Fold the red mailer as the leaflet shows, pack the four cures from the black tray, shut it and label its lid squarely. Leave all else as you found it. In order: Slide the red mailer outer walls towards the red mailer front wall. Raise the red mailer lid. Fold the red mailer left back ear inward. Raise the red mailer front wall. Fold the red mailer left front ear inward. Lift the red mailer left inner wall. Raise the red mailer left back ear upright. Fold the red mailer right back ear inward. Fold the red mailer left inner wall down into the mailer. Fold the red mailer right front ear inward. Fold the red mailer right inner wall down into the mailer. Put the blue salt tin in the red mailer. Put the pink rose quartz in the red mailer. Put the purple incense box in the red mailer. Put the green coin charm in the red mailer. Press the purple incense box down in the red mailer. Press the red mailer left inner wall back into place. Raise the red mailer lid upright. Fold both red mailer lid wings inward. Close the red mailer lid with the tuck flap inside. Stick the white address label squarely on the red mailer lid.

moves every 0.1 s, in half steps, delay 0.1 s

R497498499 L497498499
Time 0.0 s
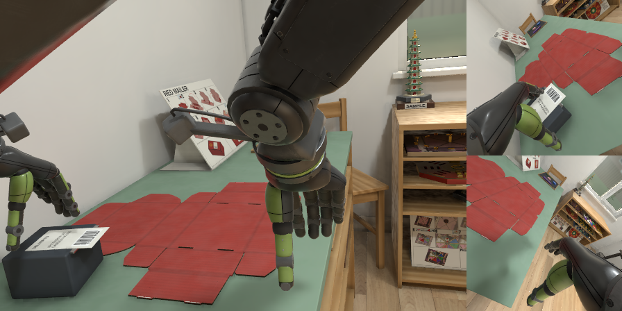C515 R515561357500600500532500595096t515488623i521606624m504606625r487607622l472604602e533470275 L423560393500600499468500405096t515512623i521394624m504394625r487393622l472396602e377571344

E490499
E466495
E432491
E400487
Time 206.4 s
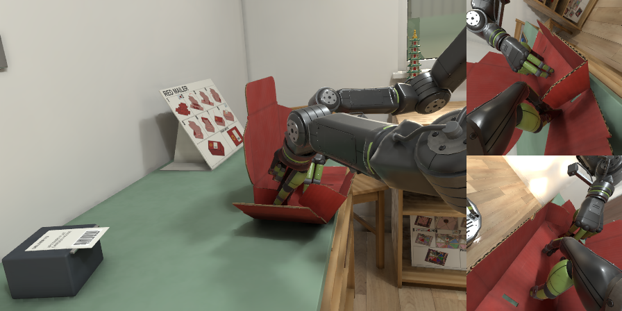C515 R543587480481598505469498405076t519501625i523590626m507593626r490540566l478539559e629542517 L519579448451586515470500405000t513463624i524452625m505451623r490457556l478458550e562537350

R508452507499512498500t499500500
R510446506492524502500t496500500i500505499
R515454504487532502500t495500500i499508499
R514462502487536502500i499507499
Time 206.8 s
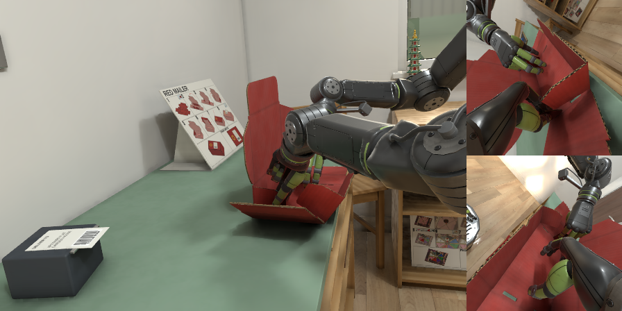C515 R545579481481598503458495409074t517501625i525587626m507593626r490540566l478539559e634541521 L518580449451586515470500405000t513463624i524452625m505451623r490457556l478458550e562536350

R513466500487538502500
R513466498486536502500
R512466497486536502500i500501500
R509466496486536502500 Lt508468484m500507497
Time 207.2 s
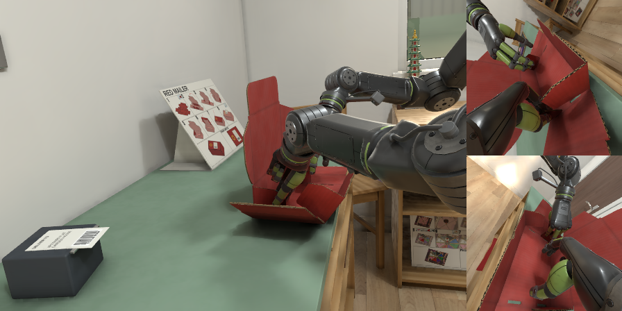C515 R547571481480598499435486425077t515501625i524592626m507593626r490540566l478539559e641542522 L518580449451586515470500405000t513463624i524452625m505451623r490457556l478458550e562536350

R505466491486536502500
R501466488486536502500
R495468485486538502500
R491470482486538502500
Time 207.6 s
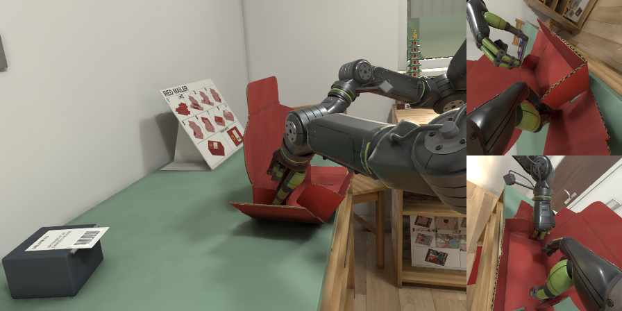C515 R548564479478597494418478447077t515501625i524592626m507593626r490540566l478539559e645546519 L518580449451586515470500405000t513463624i524452625m505450623r490457556l478458550e562536350

R487474477486536502500
R484476475486536502500
R480476472486536502500 Lt509468485i495514493m500506498
R480480472487536502500
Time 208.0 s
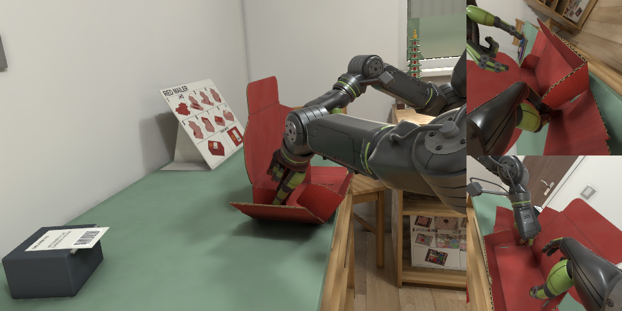C515 R545559475474596490407472474077t515501625i524592626m507593626r490540566l478539559e642552509 L518580449451586515470500405000t513463624i524452625m505450623r490457556l478458550e562536350

R477482471487536502500
R476482469486538502500 Li494517492m500508497
R474480468486538502500
R471480472487534502500e462506454
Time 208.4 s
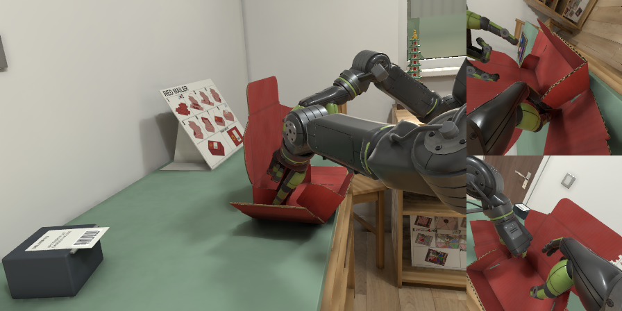C515 R539555468470594487405470504077t515501625i524592626m507593626r490540566l478539559e637558494 L518579449451586515470500405000t514462624i524450626m507449624r490457556l478458550e562536350

R456478492494520501500e452486496
R442480517e444468531
R432490530e447466532 Lm498509495
R430502531e455474517
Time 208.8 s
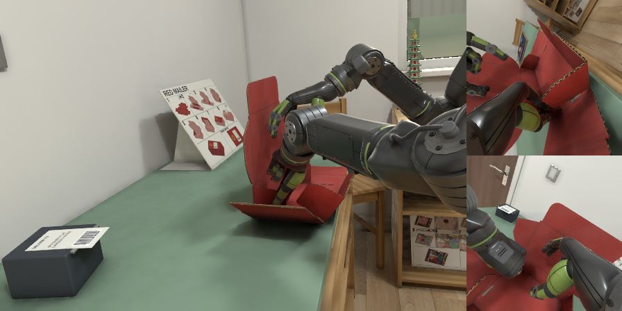C515 R528552468468594487406470517077t515501625i524592626m507592626r490540566l478539559e626552497 L518579449451586515470500405000t514462624i524450625m507449625r490457556l478458550e562536350

R434514529e464482504
R438526527e470484501
R443538525e476484505
R456542519m499502500e484486508
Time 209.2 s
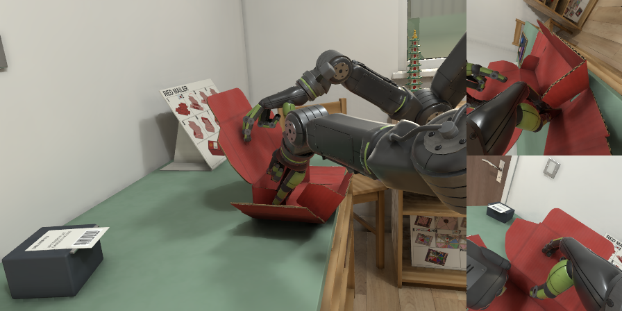C515 R514556474468594487406470517076t515501625i524592626m507591625r490540566l478539559e618548498 L518579449451586516470500405000t514462624i524451625m507449624r490457556l478458550e561536350

R494510505501502502500m499503500e499496507
R532470489 Lt510469485
R556456478m499503500
R566464480
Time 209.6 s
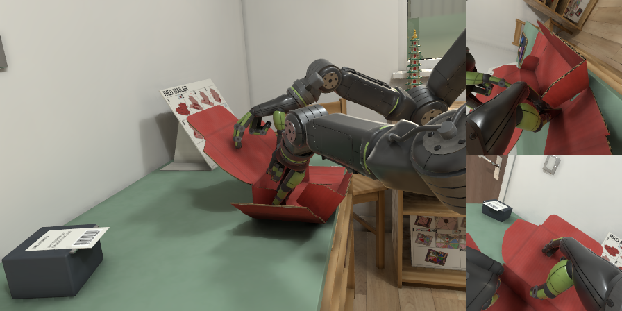C515 R515556474467593487406469517077t515501625i524592626m506592625r490540566l478539559e620549499 L518579449451586515470500405000t514462624i524450625m507449624r490457556l478458550e562536350

R571478500497504499500
R575488522496508500500m501500500
R573494532493518503500m501499500
R568496532490526507500
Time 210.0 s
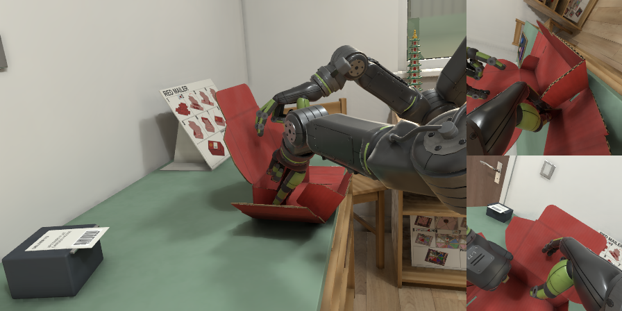C515 R529552475465593487408469522078t515501625i524592626m506594625r490540566l478539559e632553501 L518580449451586515470500405000t514462624i524451625m507449624r490457556l478458550e562536350

R565500529490530507500m500499500
R563502525489532505500
R563508521487532506500
R565514516488530508500
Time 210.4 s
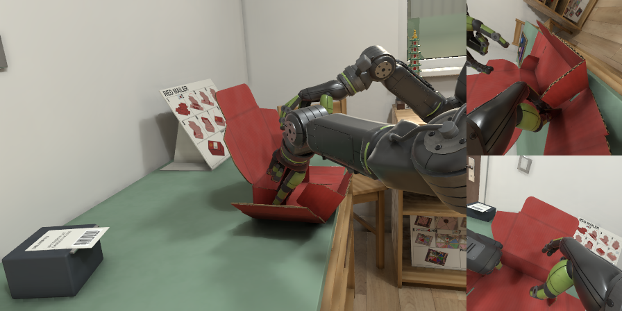C515 R542552481458590488417467544077t515501625i524592626m507593625r490540566l478539559e646558497 L518580449451586515470500405000t514462624i524450625m507449624r490457556l478458550e561536350

R565520511490532507500
R560526505490532507500
R557532499490532507500
R554534497490528507500e572506446
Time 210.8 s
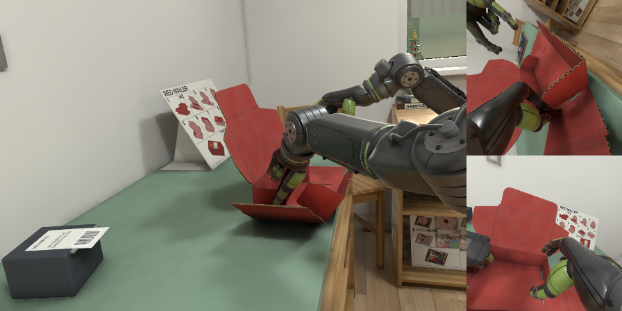C515 R557558484450586493433467567077t515501625i524592626m506593625r490540566l478539559e663562486 L518580449451586515470500405000t514462624i524451625m507449624r490457556l478458550e561536350

R533520495494518505500e543500469
R513506498e515500489
hold
hold
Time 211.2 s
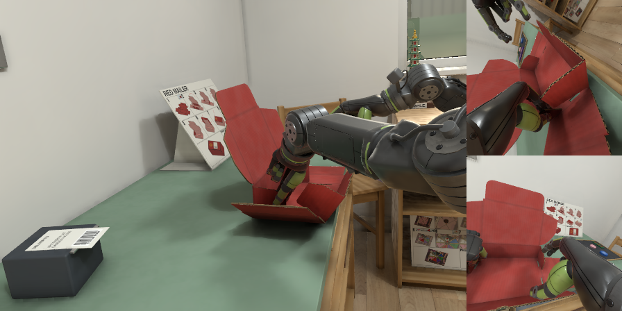C515 R561561483447585494440468573077t515501625i524592626m506593625r490540566l478539559e668562482 L518580449451586515470500405000t514462624i524451625m507449624r490457556l478458550e561536351

R500500500
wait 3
Rt500499500i500503499
Rt500489498i499513495m500508498r500501505l501500502
Rt498477494i498521492m499518495r498512532l501501518 Lt510469484i494518491m499508496
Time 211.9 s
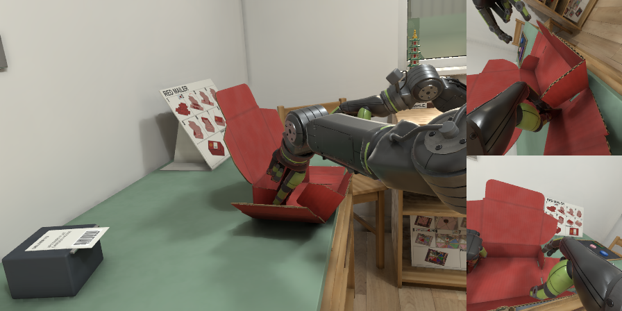C515 R561561483448585494440468573079t515500625i524594625m506593625r490540566l478539559e668562482 L518580449451586515470500405000t514462624i524450625m507449624r490457556l478458550e561536351

Rt499472488i498529486m498527490r495549548l496525542
Rt502475484i498520489m498525487r497578533l490565536
Rt500486489i499515490m498516491r499576503l488581504
Rt501494494m499510493r502543489
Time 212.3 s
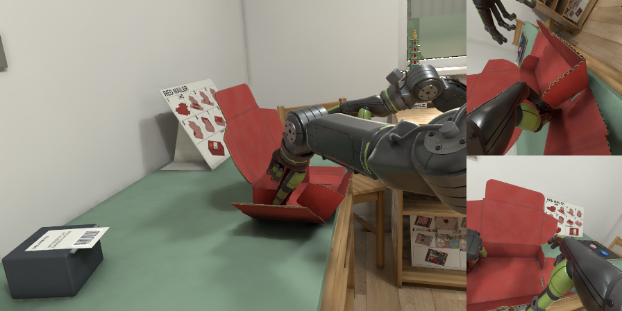C515 R561561483448585494440468573096t515466609i521626610m504625612r486614613l469600602e668562482 L518579449451586515470500405000t515462624i525450626m507449624r490457556l478458550e561536351

Rt500498497r501517492l500524482
Rt500499498l502508492
R498524501499500498500m500501499
R495566503496500497500
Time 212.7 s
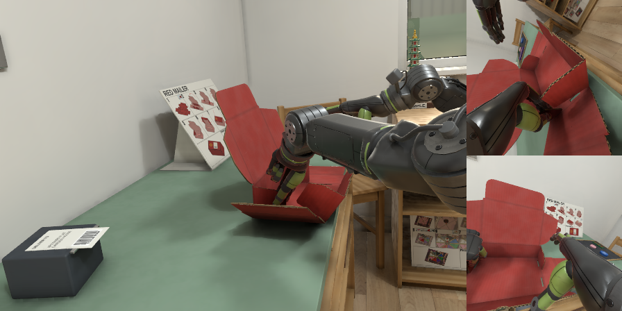C515 R561562483448585494440468573096t515464606i521630607m504630609r487631605l469625584e669562482 L518579449451586515470500405000t515462624i525450626m507449624r490457556l478458550e561536350

R495582504496500497500
R499572503
R489544505497500499500
R472520511e473502513
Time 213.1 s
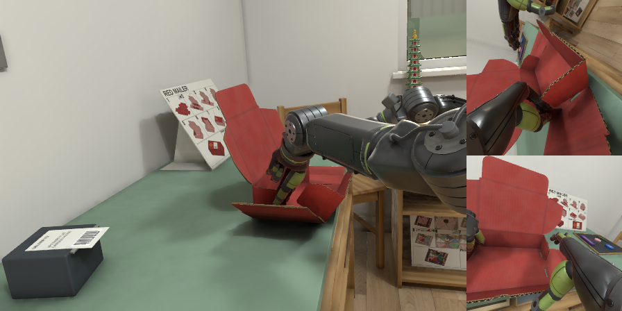C515 R560578484450586493439471574096t515464606i521630607m504630608r487631605l470624585e672562481 L518579449451586515470500405000t515462624i525450626m507449624r490457556l478458550e561536350

R457502516
R451494519
R461496516496500495500
R484504508491500491500 Lt511469484i493519490
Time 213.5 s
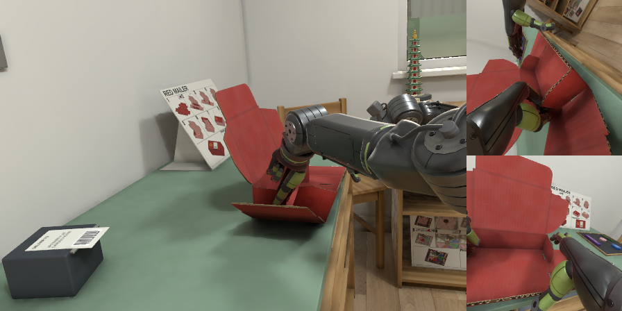C515 R551578487450586491439472574096t515463606i521630607m504630608r487631605l470624585e662563484 L518579449451586515470500405000t515462624i525450626m507449624r490457556l478458550e561536350

R498516501491500491500
R502528499496500497500
R502526499
Rt501500501
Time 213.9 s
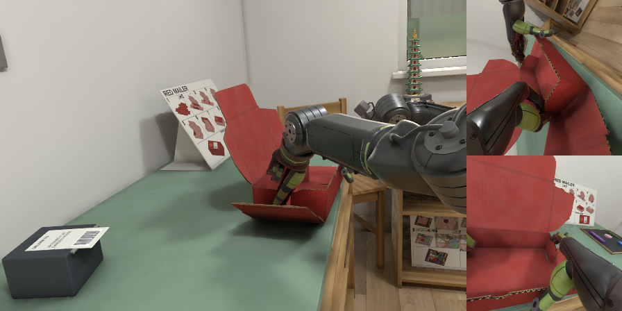C515 R550583488454588487438478575096t515463606i522630607m503631607r487631605l470624585e662563484 L518580449451586515470500405000t515462624i524450625m507449624r490457556l478458550e561536350

hold
hold
R500504500m501498501
R500508500t499501500i499500500
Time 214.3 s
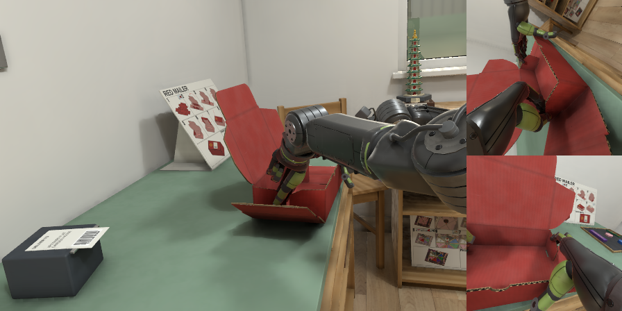C515 R550584488454588487438478575096t515463607i522630607m503631607r487631605l470624585e662563484 L518580449451586515470500405000t515462624i524450625m507449624r490457556l478458550e561536350

R500512500m501498502
R500512500m502498502
Ri498500499m502497502
R500504500
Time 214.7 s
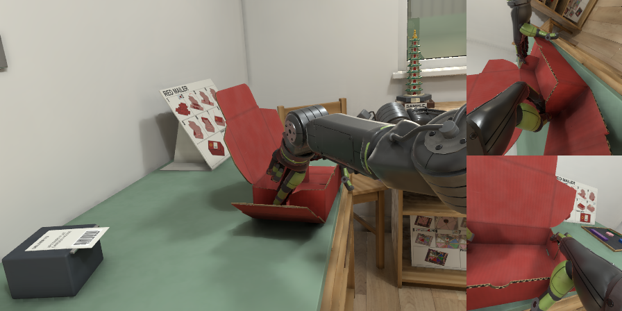C515 R550586488454588488438478575096t515464606i522629607m504632608r487631605l470624585e663563483 L518579449451586515470500405000t515462624i524450625m507449624r490457556l478458550e561536351

Ri498501499
Rt500500499
R500504500m502496502 Lt508476490i495515493m499506497
R500508500 Lt503492497i498505498m500502499
R500514500t501500500i497501499 L502508499t500501500i500499500m500499500
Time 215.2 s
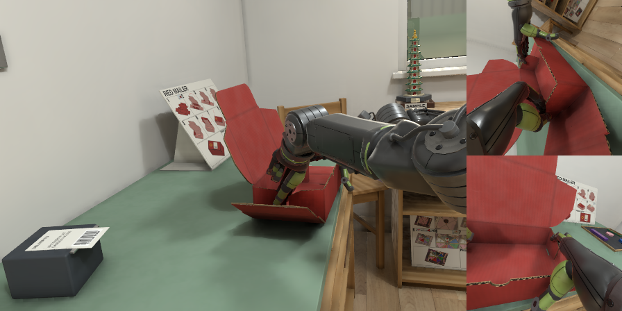C515 R550586488453588488438477575096t515464605i522629607m504631608r487631605l469624585e663563483 L518580449451586515470500405000t515462624i524450626m507449624r490457556l478458550e561536351

R500514500i497501499 L502498499t500503500i501495501m500497500
Rm502496502 L502490499t501504500i501494500m500495500
Rm502495502 L500486500t501516500i501479500m500483500r500501504l500501504
Rt500500501 L500488500t500517500i499480499m500483500l500501503
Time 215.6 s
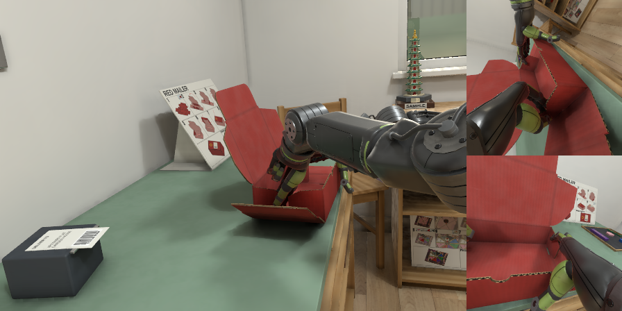C515 R549587488453588488438477575096t515464605i522630607m504631607r487631605l469624585e663563483 L518578448452586515470500405014t515469624i525440626m507441625r490458557l478459551e561536350

Ri496501500m502495503 L509476496t500511500m500485500r500502506l501502505
L519458493m500493501r500501503l500501502
L523446492l501502503
Ri496501499 L520446486502498499500r500500502l501501503
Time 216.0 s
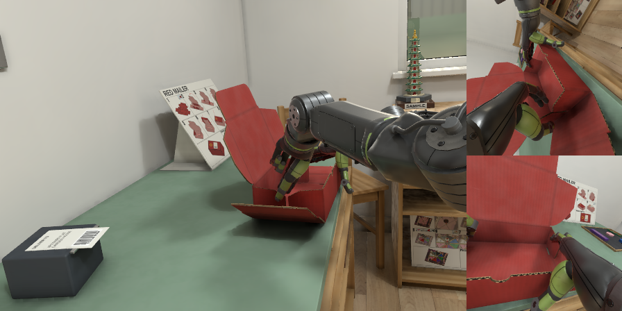C515 R549587488453588488438477575096t515464606i522630607m504631607r487631605l469624585e663563483 L522569447452586515470500405039t515480624i524426625m507426625r490459562l478461556e561535348

Rm502494503 L509448472511496490500m499500500
Ri495500499 L496452453522494481500r500500502
L489452443526494476500r500500502l500500501
Rm503494504 L487456440528492476500r500500502l500500501
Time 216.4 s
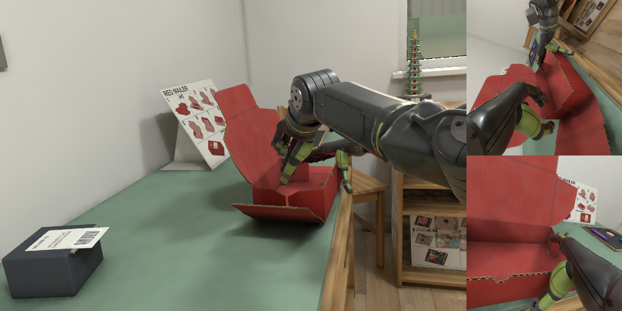C515 R549587488453588488438477575096t515464606i521630607m503631607r487631605l469624585e663563483 L522560439461589525474515405039t515480624i524426625m506426625r490459564l479461558e562531337

L484462439528492476500
L483472435528492476500
Ri496501498 L479482432528492476500
Rm504493503 L477490429527492478500
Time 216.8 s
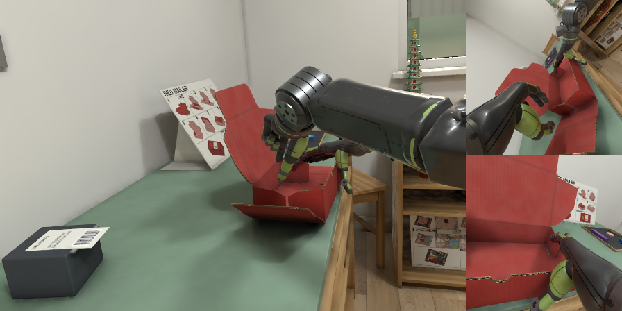C515 R549587488453588488438477575096t515464606i521629607m503631608r487631605l469624585e663563483 L519554425474587542484539409039t515480624i524426625m506426625r490459566l479461559e569529324

Rt499500499i495501498 L475498428527492478500
Ri495502498 L475506430528492476500
Rm504493504 L476514432528492476500
L476524436529494477500
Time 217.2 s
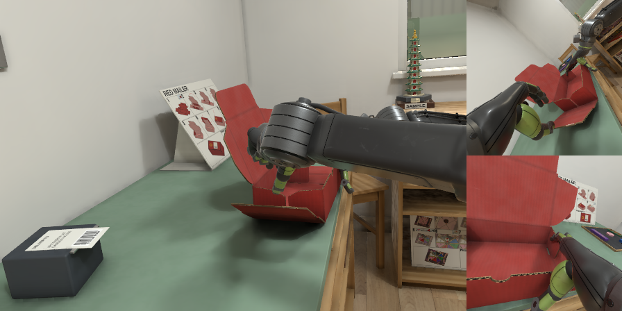C515 R549587488454588488438477575096t514463605i521629607m503631607r487631605l469624585e663563483 L513555410485580558498559419039t515480624i524426625m506426625r490459566l479461559e577532318

Rt500500501 L479544446525494479500
Ri495502498m504492504 L484562457521494483500
Ri495503498 L490580474511498490500
Rt501501500 L495586489
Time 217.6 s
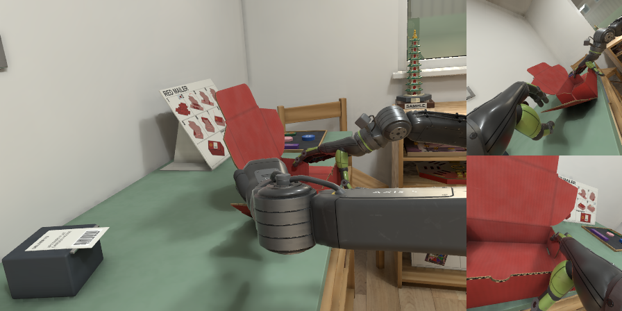C515 R549587488454588488438477575096t514463606i521629607m503631608r487631605l469624585e663563483 L510568400492571570508570429039t515480624i524426625m506426625r490459566l479461559e580539323

L499556498
Rm505491504
Rm505491505 L501500502
hold
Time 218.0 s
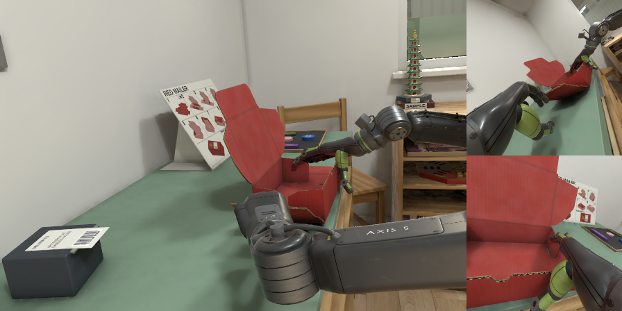C515 R549587488453588489438477575096t515464606i521630607m503631608r487631605l469624585e663563483 L510575399493571570508570429039t515480624i524426625m506426625r490459566l479461559e580541326

Rt500500501 L500500504
R502508499 L501508515
R502510499 L502516528
L503516539
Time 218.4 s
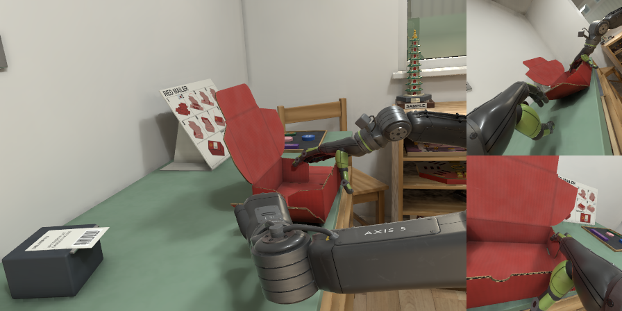C515 R549587488453588489438476575096t515464607i521630607m503631608r487631605l469624585e663563483 L509577402493571570508570429039t515480624i524426625m506426625r490459566l479461559e579542328

R502510499 L504508540500502500500
L505486538500512500500
Ri494502498m505490505 L504462536500522500500
Rt500500499 L505452538498530501500
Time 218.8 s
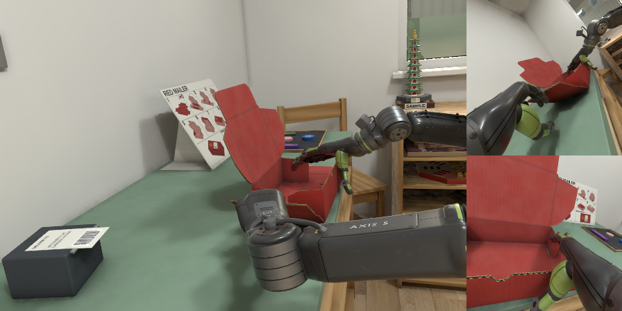C515 R549587488453588489438476575096t515464607i521630607m504631608r487631605l469624585e663563483 L510575410498571570502570429039t515480624i524426625m506426625r490459566l479461559e575542333

L506458537498530501500
Ri494501497m506490504 L505474524500518500500
hold
R502510499
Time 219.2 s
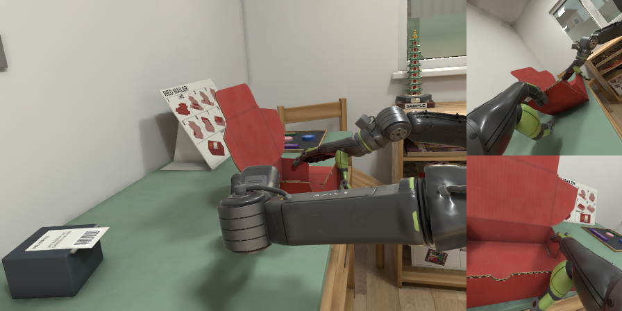C515 R549587488453588489438476575096t515463605i521629607m504631608r487631605l469624585e663563483 L511569415508571570492570429039t515480624i524426625m506426625r490459566l479461559e569539337

hold
Rm506490505
Ri493503497
L502498504
Rt499500500i493504497
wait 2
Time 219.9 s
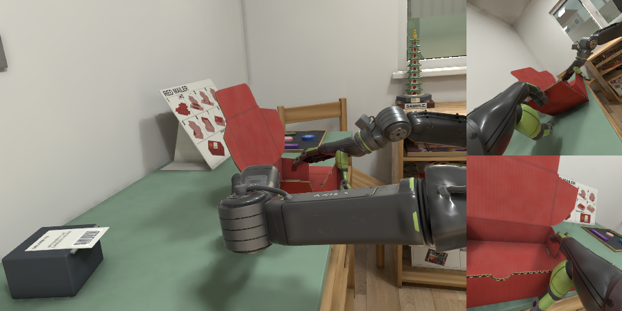C515 R549587488453588489438476575096t515463605i521630607m504631608r487631605l469624585e663563483 L512569415508571570492570429039t515480624i524426625m506426625r490459566l479461559e569539337

Rm506489505 L504490514500510500500t500513500i500488500m500487500
L506480526500520500500t500523500i500479500m500476500
Ri493503498 L505478533502524499500t500521500m500476499
L506484535506524499500i500489500m500483498
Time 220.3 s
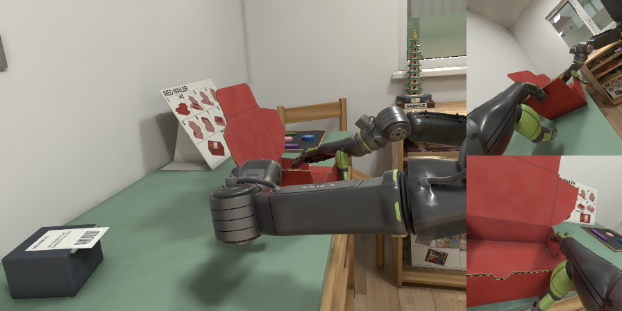C515 R549587488453588489438476575096t514463605i521630607m504631608r487631605l469624585e663563483 L513567420516571569484571431079t515500624i524407625m506405626r490459566l479461559e564537343

Rt501500500m506489506 L507490532510522498500m501490498
L507494532513518494500
L508496531514512493500m501498500
Ri493502497 L509500529517506494500m500500501
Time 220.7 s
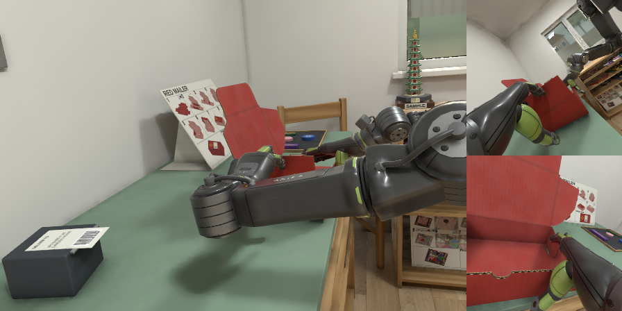C515 R549587488453588489438476575096t515463605i521630607m504631608r487631605l469624585e663563483 L514565427528563572478577441089t515504624i524403625m507397624r490459566l479461559e559535355

Rm506489505 L509504524517502494500m500501501
Rt500499500i493502497 L508506523515500495500m500503501
L507516519514500496500m500503501
L506522517509500496500m500503501
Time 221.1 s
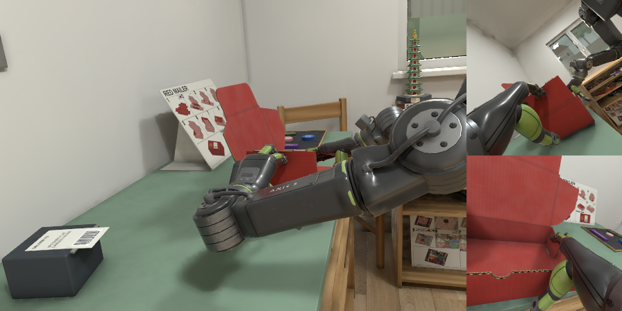C515 R549587488453588489438476575096t515463606i521630607m504631608r487631605l469624585e663563483 L516568432531552580481586452088t515504624i524403625m507400625r490459566l479461559e558535364

L510510526500500500500m499503500
Rt500500499 L516494534493502503500
Rt499500499 L522488536488500503500m500502500
L522488538488500503500
